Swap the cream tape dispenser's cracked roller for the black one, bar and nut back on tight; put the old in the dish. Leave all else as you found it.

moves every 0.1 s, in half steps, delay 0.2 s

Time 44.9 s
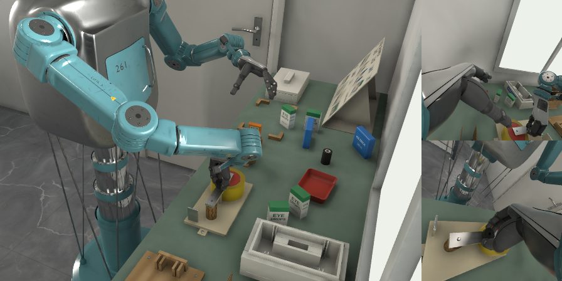C534 R509691481499600500458499591024t515527624i524565625m506566625e457623448 L533644532481553418405509528096t515512623i521394624m504394625e471651624

R499502499499592499500t501499500i500503500m500503500
R499500499499612499500m500502500
R500498500501612499500e416514429
R501498501503604497500
R500498500503596497500e438518467
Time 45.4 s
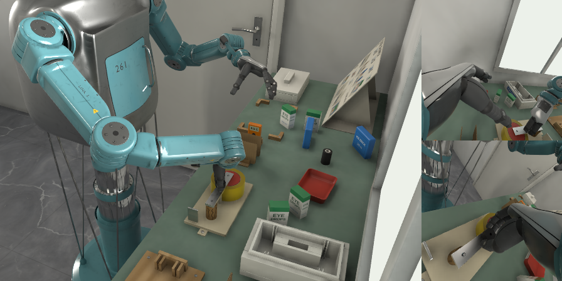C534 R508691481498600498522502597030t515524624i524568625m506569625e440628432 L533643532481553418405509528096t515512623i521394624m504394625e471651624

R500498500501592499500i500501500
R500500500500592497500
R501498501500592497500
R501498501500600497500
R501498499499610499500m500499499
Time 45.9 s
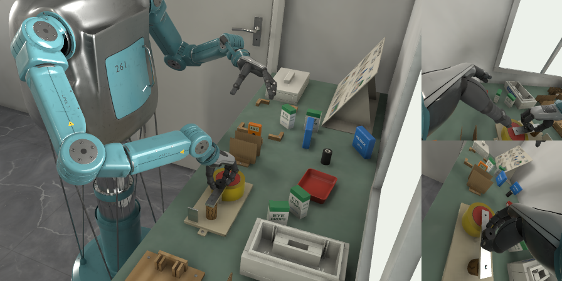C534 R508691481498600500589501545031t515524624i524569625m506570625e428636429 L533644532481553418405509528096t515512623i521394624m504394625e471651624

R501498499499618499500
R501500501499622499500
R501500501497622497500
R500500500497622500500m500501501e548524617
R497500503497596500500
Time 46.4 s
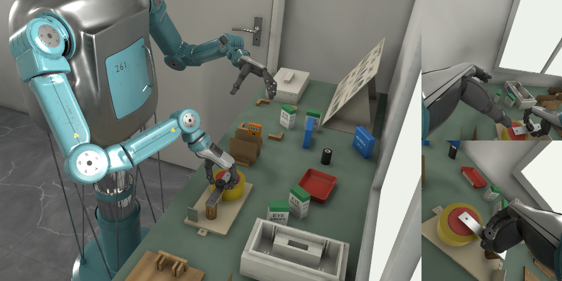C534 R509691481500600502584501446031t515524624i524570625m506569624e430651453 L533644532481553418405509528096t515512623i521394624m504394625e471651624

R499498504497548500500i500501500m500501501
hold
Rm500501500
hold
Rt500505500i500495500m500495500
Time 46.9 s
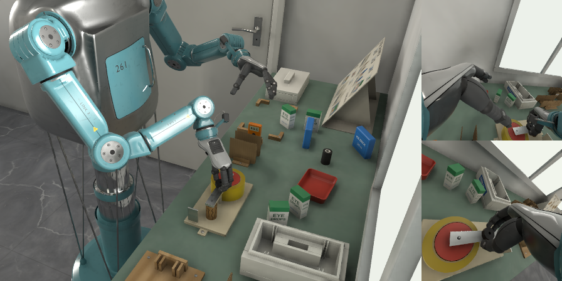C534 R509691481501600501543500410031t515524624i524570625m506570625e435652465 L533644532481553418405509528096t515512623i521394624m504394625e471651624

R500500500m500495500
Rt500505500
R500500500500498500500t500501500i500499500m500499500
R500502500t500508498i499496499m500496499
Rt501516495i499492498m500493497
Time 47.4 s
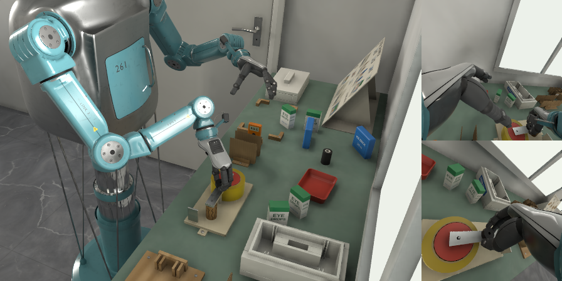C534 R509691481501600500544500410026t515527625i524567626m506567625e435652465 L533644532481553418405509528096t515512623i521394624m504394625e471651624

R500500500500474500500t502521493i498490497m499490496
R501500499500426500500
R501500499501392501500t501520494i499489497m500490497e459482394
R499500499501382501500
R500500500501380501500e473450391
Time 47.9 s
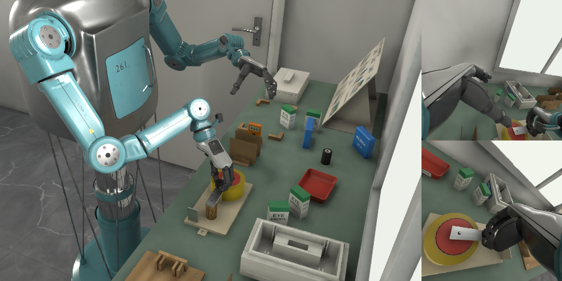C534 R509691481500600500572500431022t516529624i523566625m506566625e430651452 L533644532481553417405509528096t515512623i521394624m504394625e471651624

R499500501501378501500
R499500501501384501500
R499500501503394500500
R499500501503400503500
R499502501503406503500
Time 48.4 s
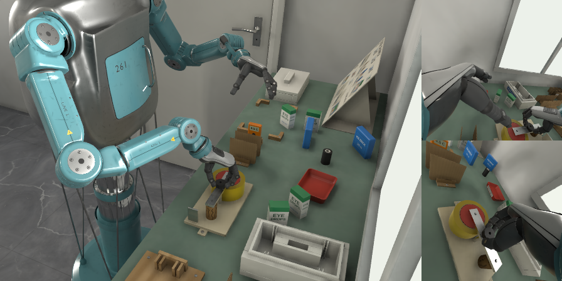C534 R509691480499600499595501531022t514529624i525566625m507566625e428636430 L533644532481553418405509528096t515512623i521394624m504394625e471651624

R499502501501410501500t504520494m499490496e548458498
R499500501501408501500
R499500501501402501500
R499500501501396501500
R499500501500388500500
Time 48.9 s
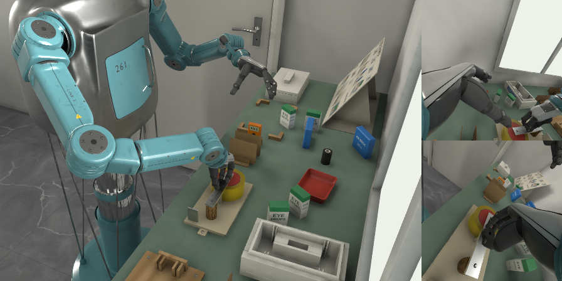C534 R509691480499600499538501593022t515528624i525565625m506566625e442626431 L533644532481553418405509528096t515512623i521394624m504394625e471651624

R497500503500390500500
R497498503501428501500
R497498503499472501500
hold
hold
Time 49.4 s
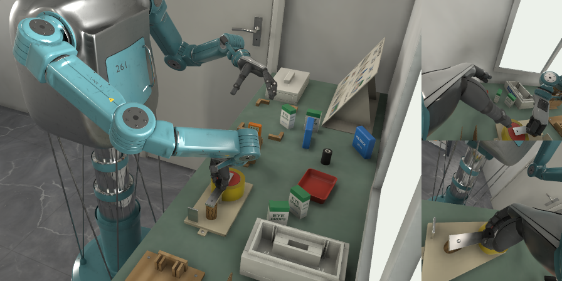C534 R509691481499600500459499591022t515528624i524565625m506565625e457623447 L534644532481553418405509528096t515512623i521394624m504394625e471651624

R500500500500500500500
hold
hold
hold
R500500500500500500500
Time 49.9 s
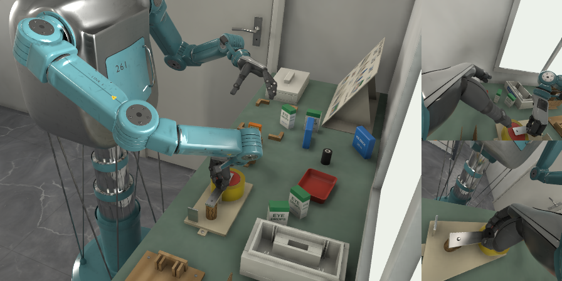C534 R509691481499600500458500591022t515528624i524565625m506565625e458623448 L533644532481553418405509528096t515512623i521394624m504394625e471651624

hold
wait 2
R500500500500500500500
Rt503522493i498491497m500492497
hold
hold
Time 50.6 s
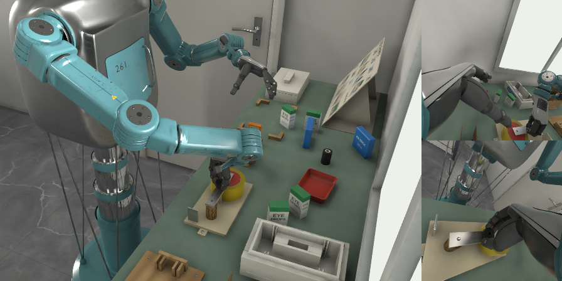C534 R509691481499600500457499590022t515528624i524565625m506565625e458623448 L533644532481553418405509528096t515512623i521394624m504394625e471651624

hold
R497500500t501512497i499495499m500495499
R496500502499502499500t500501500i500499500m500499500
Rt500499500i500501500m500501500
R497500500499510501500t500499500i500502500m500502500
R499502499499550501500t501499500i500503500m500502500
R500502500499592499500t501499500i500503500m500503500
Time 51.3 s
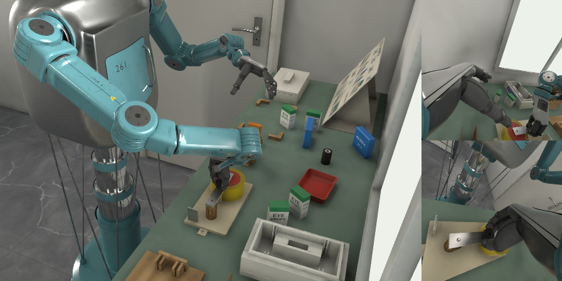C534 R509691481499600499461500592026t515525625i524566625m506567625e457623446 L533644532481553418405509528096t515512623i521394624m504394625e471651624

R499500499500608497500t501498500e414520416
R499498499501608499500
R499498501501600499500
R500498503501592499500e441518467
R499500501501588499500
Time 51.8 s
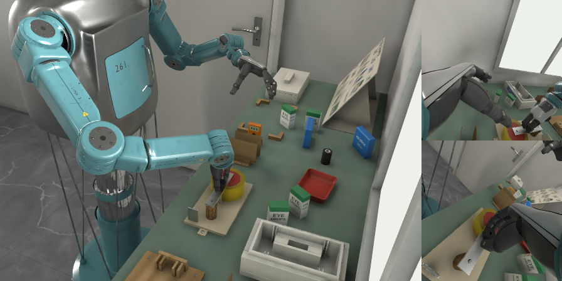C534 R509691480498600498547502588031t515523625i524569625m506570625e438627429 L533644532481553418405509528096t515512623i521394624m504394625e471651624

R499500501501590499500
R501498501500592497500
R503500500500598497500
R503500500500608497500
R500500500499618499500i500501500
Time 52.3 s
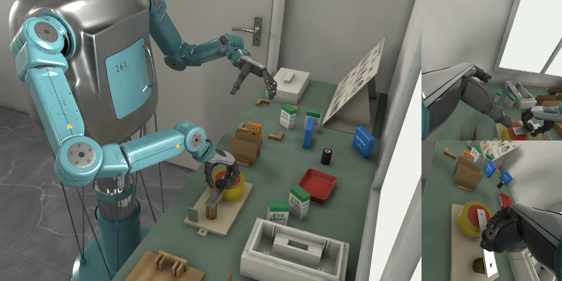C534 R508691481498600500595502533032t515523625i524569625m506570625e429634428 L533644532481553418405509528096t515512623i521394624m504394625e471651624

R500500500499622499500
R500500500499622499500m500501500
R500500500497622500500e546528615
R499500501497604503500
R499500504497558503500
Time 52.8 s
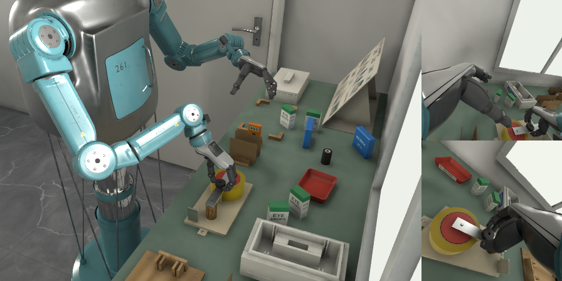C534 R509691480501600502573501432032t515523625i524570625m506570625e430650450 L533644532481553418405509528096t515512623i521394624m504394625e471651624

R497502503
hold
hold
Rt500506500i500496500m501495500
hold
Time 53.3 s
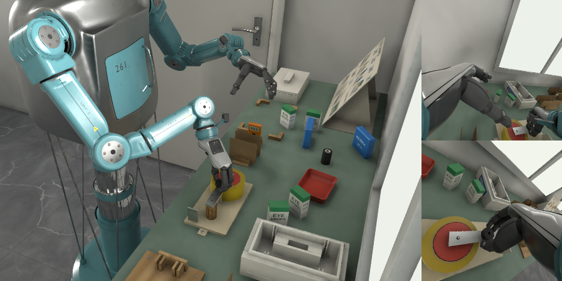C534 R509691481500600500544500410033t515523625i524570625m506571625e436652464 L533644532481553418405509528096t515512623i521394624m504394625e471651624

R500500500500498500500t500506500i500496500m500495500
Rt500502499i499500500m500499499
Rt500509497i499497499m500496498
R500502500500492500500t501517495i499493498m500493497
R500500500500450500500t501522493i499490497m499490496
